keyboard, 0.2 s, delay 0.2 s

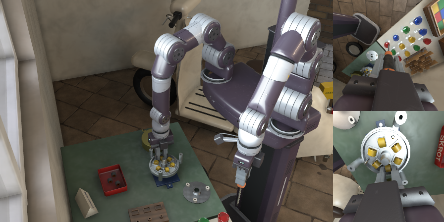R -19 1172 1138, 1 100 0, -95 1 -31, 19. L 238 910 793, 0 100 0, -51 0 -86, 30. Base. Camera 1246, 0 63 77, 100 0 0

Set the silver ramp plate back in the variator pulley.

R> d13 r29 s12 e2 z25 L> x9
